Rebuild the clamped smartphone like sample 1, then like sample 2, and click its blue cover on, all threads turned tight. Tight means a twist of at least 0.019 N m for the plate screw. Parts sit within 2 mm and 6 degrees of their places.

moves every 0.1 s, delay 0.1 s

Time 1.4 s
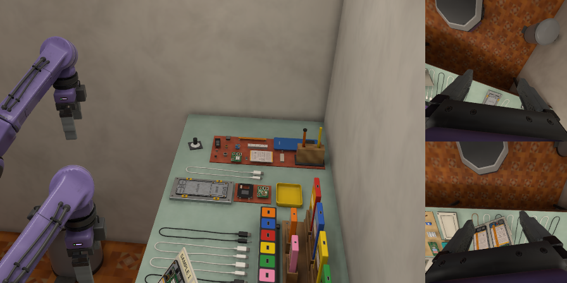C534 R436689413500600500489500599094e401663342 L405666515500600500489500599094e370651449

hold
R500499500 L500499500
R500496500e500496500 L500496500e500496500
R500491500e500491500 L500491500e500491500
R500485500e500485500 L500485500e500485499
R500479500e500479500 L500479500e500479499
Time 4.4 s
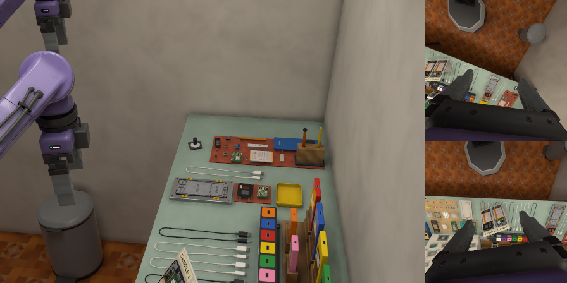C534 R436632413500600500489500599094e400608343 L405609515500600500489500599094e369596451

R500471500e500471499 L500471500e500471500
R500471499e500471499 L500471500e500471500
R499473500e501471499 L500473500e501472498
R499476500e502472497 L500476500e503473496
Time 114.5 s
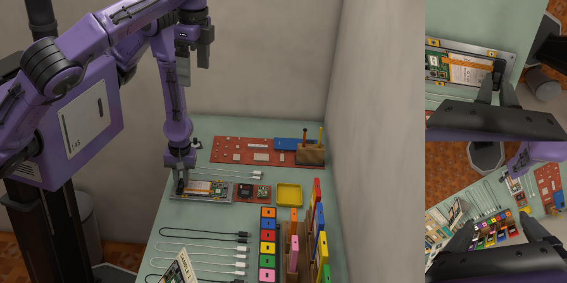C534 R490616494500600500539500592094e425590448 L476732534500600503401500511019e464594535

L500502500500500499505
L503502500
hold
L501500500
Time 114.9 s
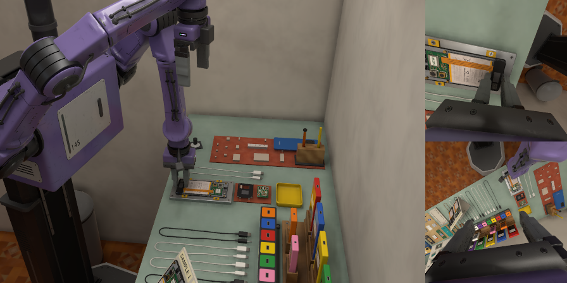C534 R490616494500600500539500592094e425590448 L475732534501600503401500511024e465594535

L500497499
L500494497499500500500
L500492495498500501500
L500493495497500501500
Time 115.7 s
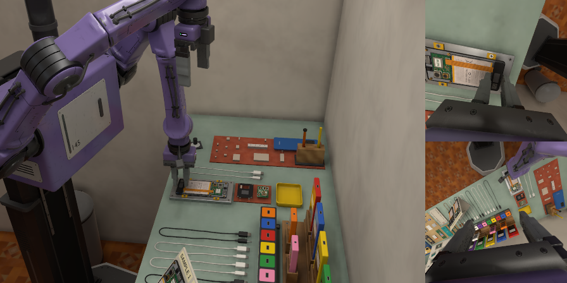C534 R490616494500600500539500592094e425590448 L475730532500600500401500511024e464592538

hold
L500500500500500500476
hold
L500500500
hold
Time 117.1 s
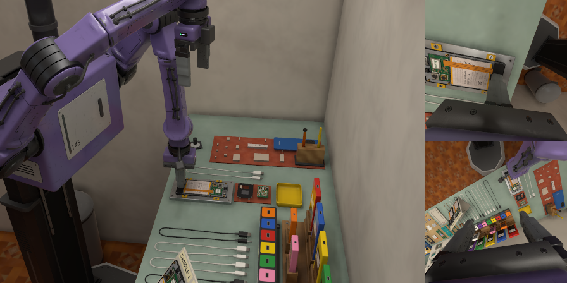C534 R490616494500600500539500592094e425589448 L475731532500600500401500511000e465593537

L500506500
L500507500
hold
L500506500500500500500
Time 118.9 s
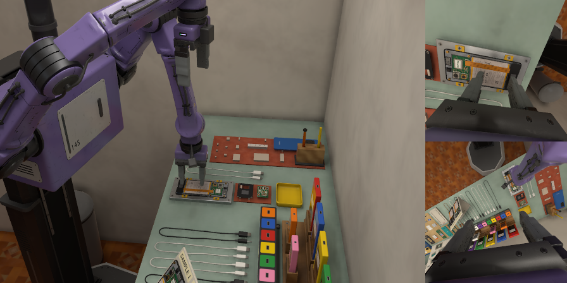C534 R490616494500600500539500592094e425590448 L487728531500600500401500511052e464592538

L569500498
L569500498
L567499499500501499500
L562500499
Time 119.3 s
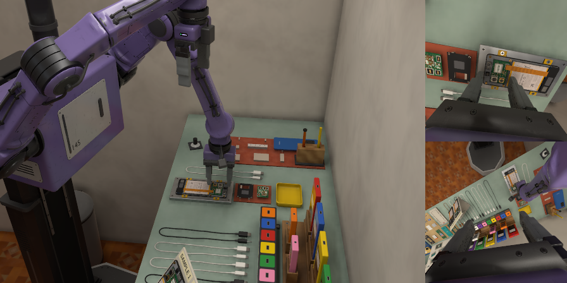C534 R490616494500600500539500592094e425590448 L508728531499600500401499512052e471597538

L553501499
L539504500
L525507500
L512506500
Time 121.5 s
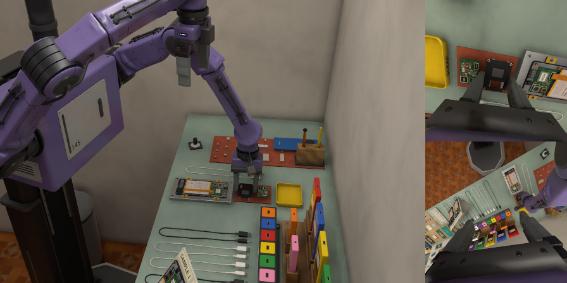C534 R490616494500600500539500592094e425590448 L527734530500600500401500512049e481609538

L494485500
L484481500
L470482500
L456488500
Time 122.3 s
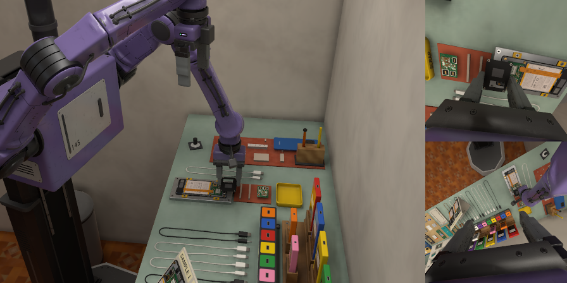C534 R490616494500600500539500592094e425590448 L512728530501600500401501511049e472599537

L488509500
L495507500
hold
hold
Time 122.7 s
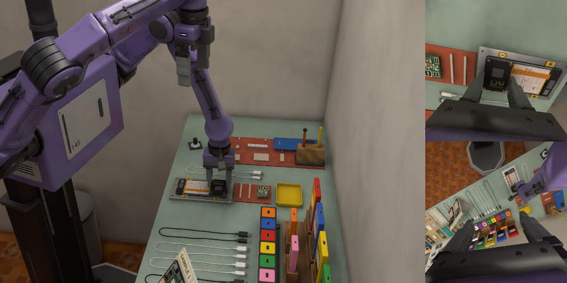C534 R490616494500600500539500592094e425590448 L506730530500600500401500512049e472599537

hold
L500501500
hold
L500502500
L500502500
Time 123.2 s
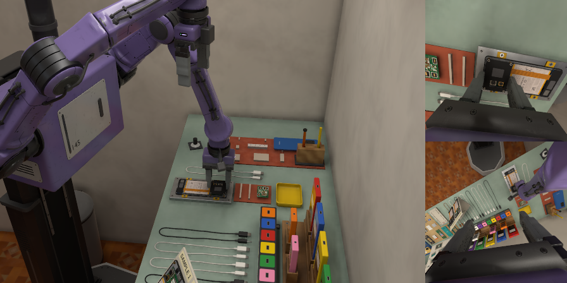C534 R490616494500600500539500592094e425590448 L505731530500600500401500512049e472599537

L500503500
hold
hold
hold
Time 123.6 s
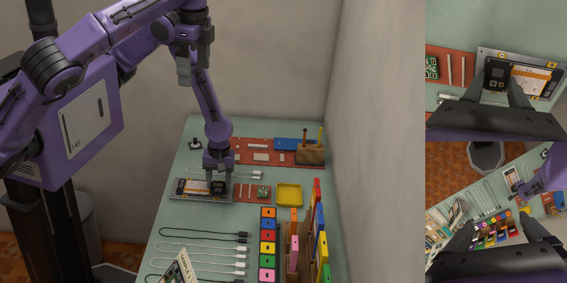C534 R490616494500600500539500592094e425590448 L505732530500600500401500512049e472600537

L500501500500500500510
L500501500500500500505
L500500499
L500497499
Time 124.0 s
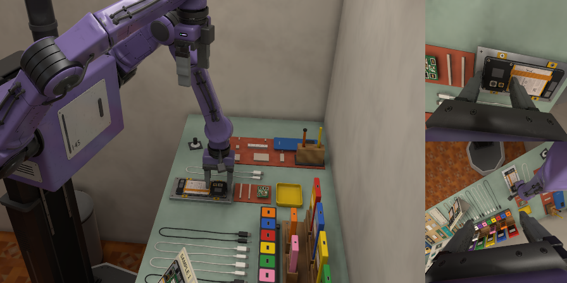C534 R490616494500600500539500592094e425590448 L505732530500600500401500512054e473600537

L500494498
L500493496
L499493495
L499496495
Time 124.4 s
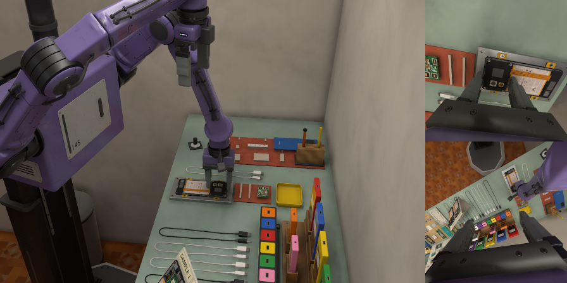C534 R490616494500600500539500592094e425590448 L505731530500600500401500512054e472599536

hold
hold
hold
hold
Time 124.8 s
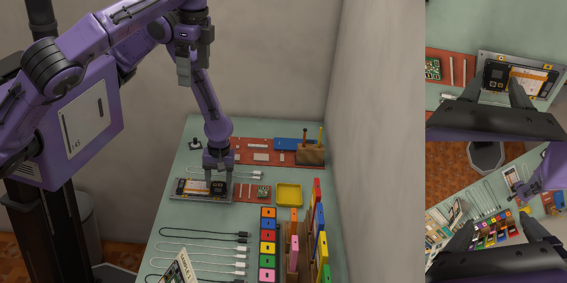C534 R490616494500600500539500592094e425590448 L505730529500600500401500512054e471599536

L500500500500500500460
L500500500500500500460
L500500500500500500460
L500500500500500500485
hold
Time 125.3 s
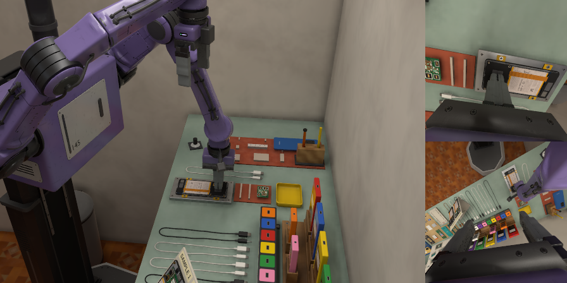C534 R490616494500600500539500592094e425590448 L505730528500600500401500512001e471599536

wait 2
L500502500
L500503500
L500504500
L500503500
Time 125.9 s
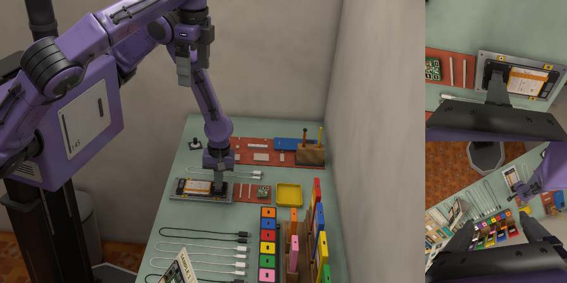C534 R490616494500600500539500592094e425590448 L505730528500600500401500512000e471599536

L500503500
L500503500
L500504500
L500506500
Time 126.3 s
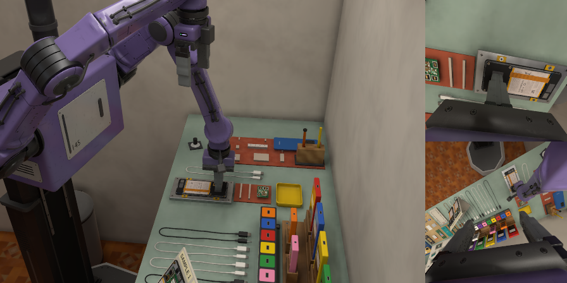C534 R490616494500600500539500592094e425590448 L505731528500600500401500512000e471600536

L500508500
L500509500
L500511500
L500512500
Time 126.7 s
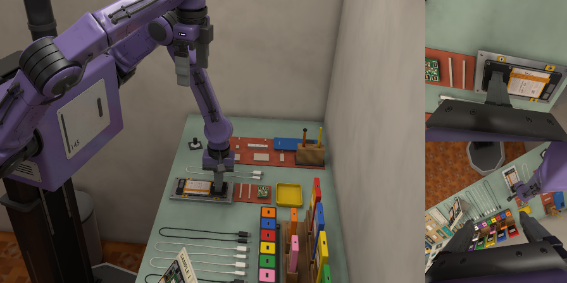C534 R489616494500600500539500592094e425589448 L505731528501600500401501512000e472600536

hold
L499510500
L499507500
L499504500
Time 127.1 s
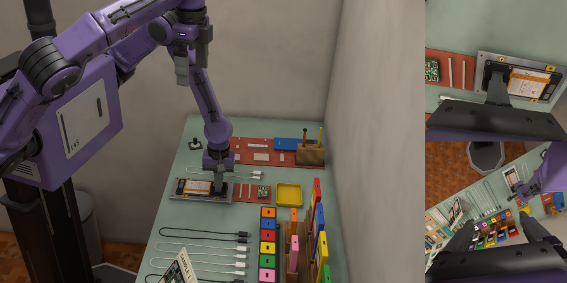C534 R489616494500600500539500592094e425589448 L505732528501600499401501512000e472600536

L499501500
L499500500
hold
hold
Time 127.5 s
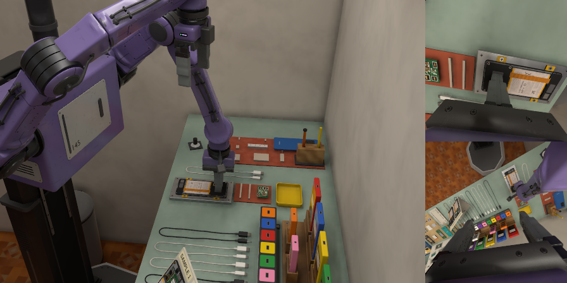C534 R490616494500600500539500592094e425590448 L505731528500600500401500512000e472600536

hold
L500492500500500500540
L502484502500500500540
L513473507500500500540
L525468515500500500523
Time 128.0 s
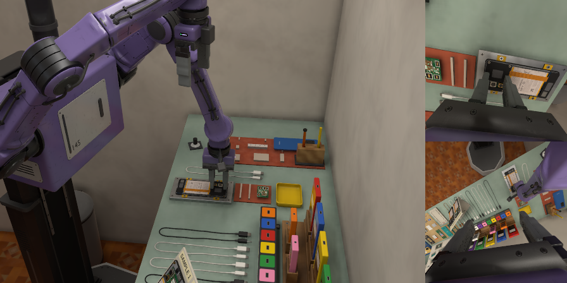C534 R490616494500600500539500592094e425590448 L506729529500600500401500512040e470599536

L540467523
L550470529
L556473533
L558474535
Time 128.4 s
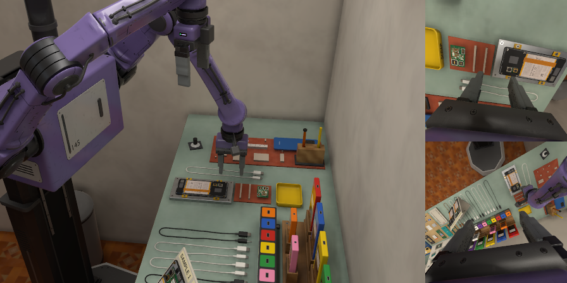C534 R490616494500600500539500592094e425590448 L518719535500600500401500512054e470595541

L559474535
L559474535
L559474535
L559474536
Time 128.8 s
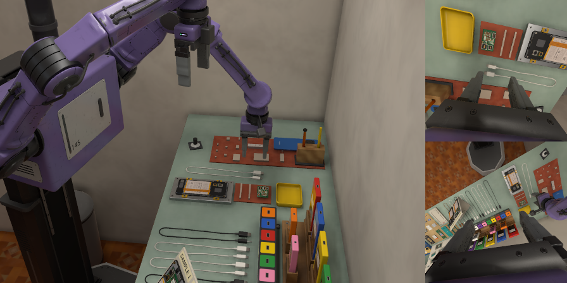C534 R490616494500600500539500592094e425590448 L536710546500600500401500512054e476596548

L560474536
L560475536
L560479535
L560483535
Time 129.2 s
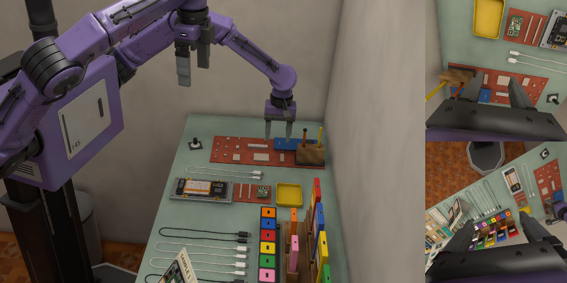C534 R490616494500600500539500592094e425590448 L555702557500600500401500512054e483602556

L557490533
L552495530
L540499524
L528500517
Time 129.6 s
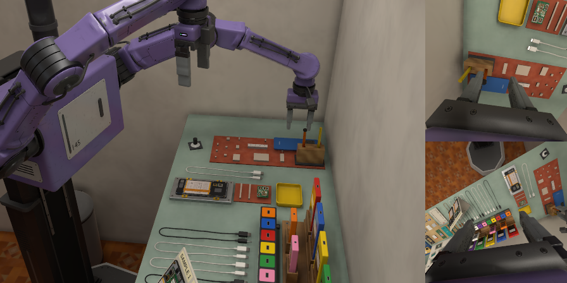C534 R490616494500600500539500592094e425590448 L573699568499600500401499512054e493615564

L516500509
hold
hold
hold
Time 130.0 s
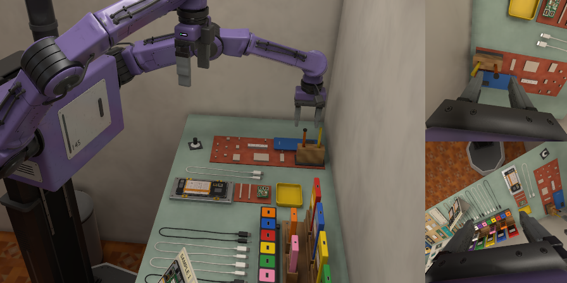C534 R490616494500600500539500592094e425590448 L578699571500600500401500512054e497624567

L500500500
hold
L500503500500500500476
L499510501
L499521501499500499500
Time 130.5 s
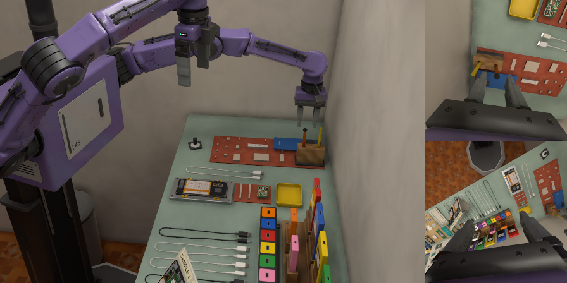C534 R490616494500600500539500592094e425590448 L578699571500600500401500512029e497624567

L499532501
L500540500499500498500
L500542499499500498500
L500539499
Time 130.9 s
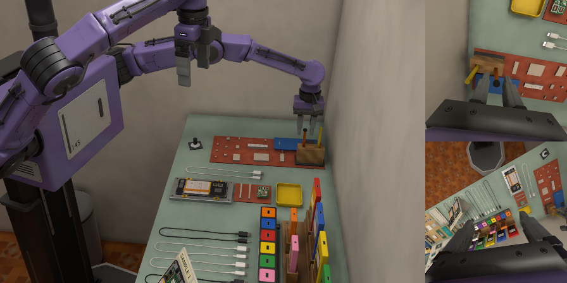C534 R490616494500600500539500592094e425590448 L578709571501600499401501511030e498627568

L500530499
L501519500
L500510500
hold
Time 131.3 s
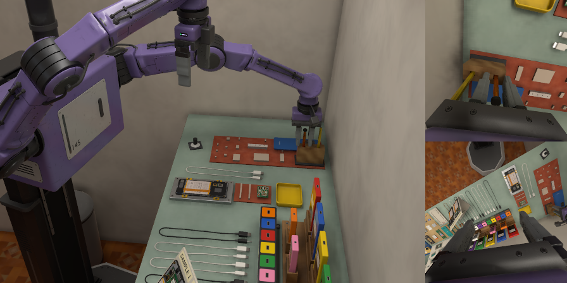C534 R490616494500600500539500592094e425590448 L578718571502600498401502512030e499633567

hold
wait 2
L500500500500500500483
hold
hold
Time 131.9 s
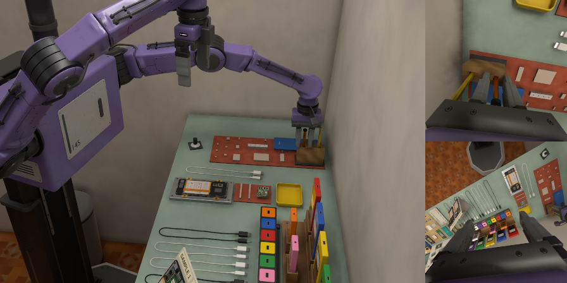C534 R490616494500600500539500592094e425590448 L578719571502600498401503512030e499633567

L500500500500500500497
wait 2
L500496500500500500496
L500489500500500500490
L500477500
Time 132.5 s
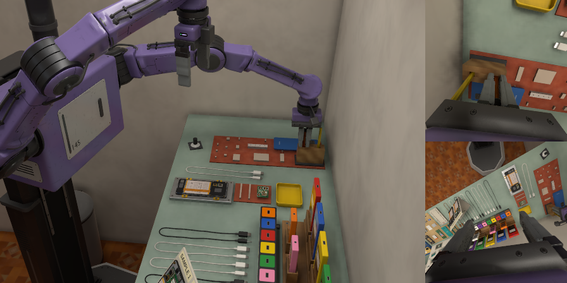C534 R490616494500600500539500592094e425590448 L578719571502600498401502512012e499634567

L499466500
L498457501500499500500
L497452501500497501500
L492459503500492501500
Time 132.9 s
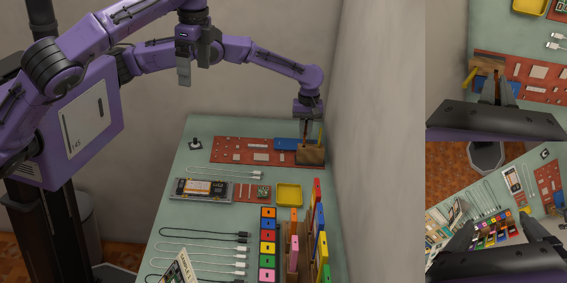C534 R490616494500600500539500592094e425590448 L578709571503600498401503511012e498628568

L482474507500485501500
L471493512500479501500
L464508516500475501500
L460516518501473501500
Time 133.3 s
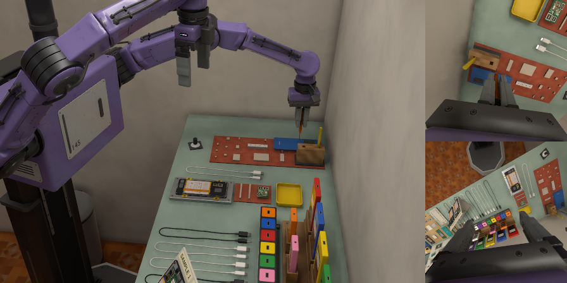C534 R490616494500600500539500592094e425590448 L573701574502600499400502495012e494617567

L459520518501473501500
L459522518501473501500
L459522518500473501500
L461524518500473501500
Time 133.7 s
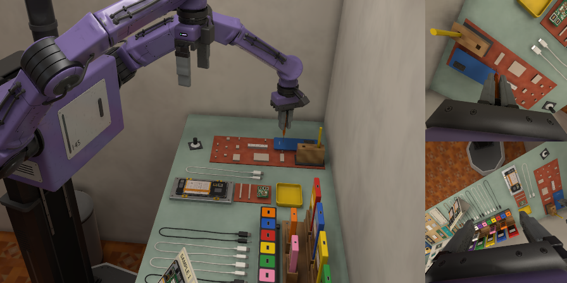C534 R490616494500600500539500592094e425590448 L560707579502600500406501466012e490608566

L464527516500473501500
L472529513500477501500
L482530508500484501500
L492526504
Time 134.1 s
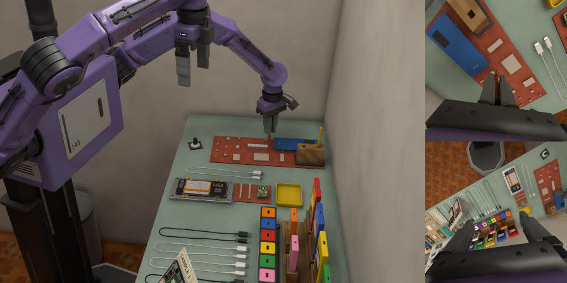C534 R490616494500600500539500592094e425590448 L549715584501600500419501441012e488606565

L497521501
L500516500
L500513499
L499516500
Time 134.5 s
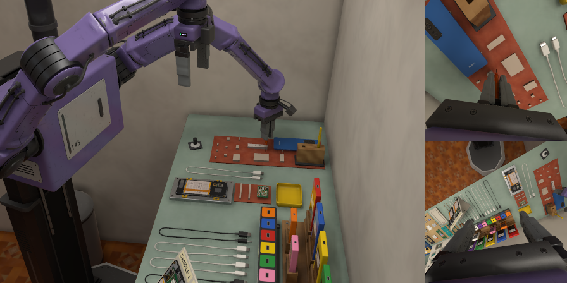C534 R490616493500600500539500592094e425589448 L548721585501600500422501438012e490609565

L500519500500500501500
L501520501
L501518501500500502509
hold
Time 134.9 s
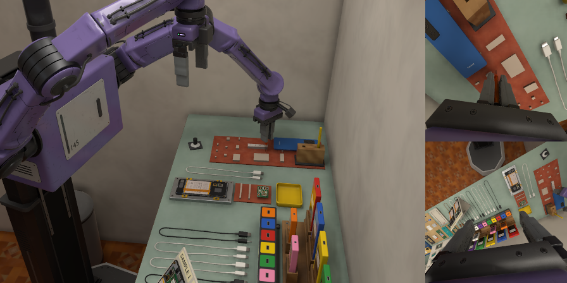C534 R489616493500600500539500592094e425589448 L548723585501600500422501438013e491610565

L500509500
hold
hold
hold
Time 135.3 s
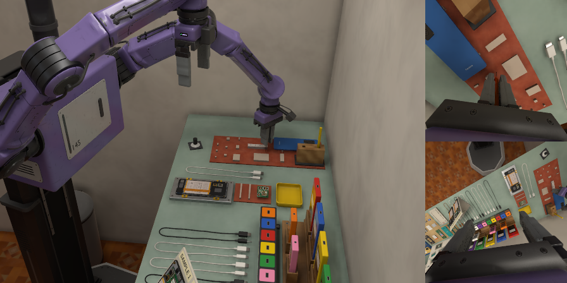C534 R490616494500600500539500592094e425590448 L548726585500600500422500437012e492612565

hold
L500501500500500500488
L500501500
hold
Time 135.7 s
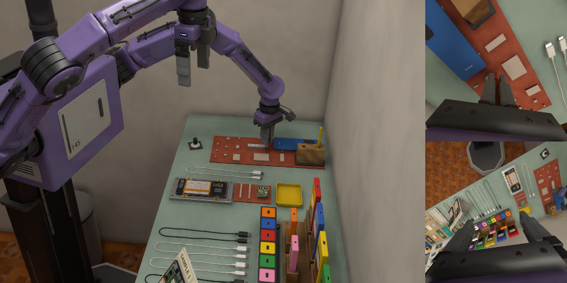C534 R490616494500600500539500592094e425590448 L548726585500600500422500438007e492612565

hold
L500500500
L500496500
L499491501
L499486506
L497484511
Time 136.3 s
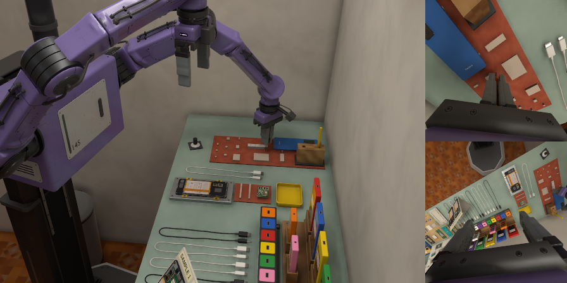C534 R490616494500600500539500592094e425590448 L548725585500600500422500437007e491612565

L496489514
L497495513
L498500510
hold
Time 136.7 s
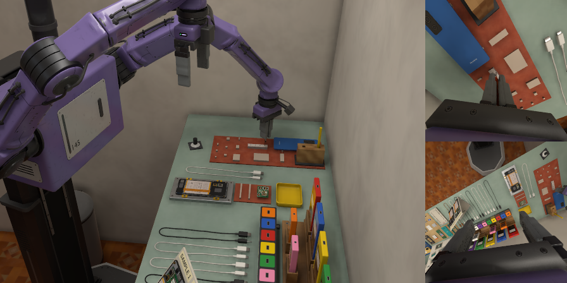C534 R490616494500600500539500592094e425590448 L547721588500600500422500438007e490609567

hold
hold
hold
hold
